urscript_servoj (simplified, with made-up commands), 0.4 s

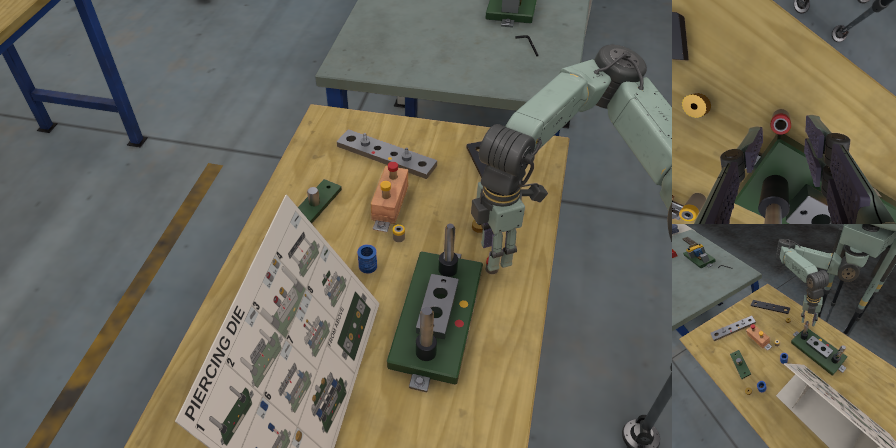R joints 66 95 -74 133 -75 97 -144, 565 9 64, 0 1 -100, -54 84 1, 45. Torso joints 590. Base. Camera 520 863 1048, 26 -63 -73, -95 -30 -8
servoj([1.1455, 1.6636, -1.2932, 2.3148, -1.3076, 1.7012, -2.5158])
rq_move(160)
set_torso([0.590])
set_base([0.000, 0.000, 0.0000])

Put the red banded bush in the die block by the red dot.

servoj([1.1479, 1.6510, -1.3105, 2.3268, -1.3321, 1.7022, -2.5719])
set_base([0.000, 0.000, 0.0001])
